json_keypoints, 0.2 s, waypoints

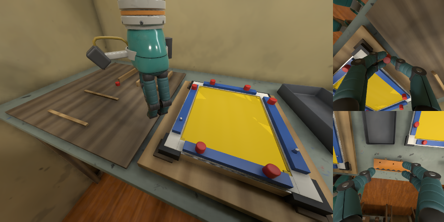R 334 -428 203, 0 0 -100, 1 -100 0, 60, tips 0 -39 145, 12 38 146, -12 38 146. L 376 86 84, -1 -1 -100, 79 61 -1, 7, tips 0 12 145, 12 -12 146, -12 -12 146. Base. Head 12 41. Camera 191 17 246, 74 15 -66, 20 -98 0
{"right": {"points": [334.8, -427.3, 323.4, 334.3, -388.1, 203.2, 334.7, -467.6, 203.5], "thumb": [0.0, -38.6, 145.2], "index": [11.5, 38.0, 146.5], "middle": [-11.5, 38.1, 146.4]}, "left": {"points": [377.5, 86.5, 204.0, 387.1, 94.1, 83.8, 365.8, 77.7, 84.1], "thumb": [0.0, 12.0, 144.6], "index": [11.5, -12.0, 146.2], "middle": [-11.5, -11.9, 145.8]}, "base": [0.0, 0.0, 0.000], "head": [0.201, 0.722]}

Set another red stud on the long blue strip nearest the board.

{"right": {"points": [334.7, -428.0, 323.2, 334.2, -388.4, 203.0, 334.6, -468.2, 203.3], "thumb": [0.0, -38.9, 145.2], "index": [11.5, 37.9, 146.8], "middle": [-11.5, 38.0, 146.7]}, "left": {"points": [381.6, 43.9, 203.8, 389.0, 48.2, 83.7, 372.1, 37.4, 83.9], "thumb": [0.0, 0.8, 139.5], "index": [11.5, -2.0, 142.1], "middle": [-11.5, -2.9, 142.0]}, "base": [0.1, 0.1, 0.000], "head": [0.203, 0.705]}
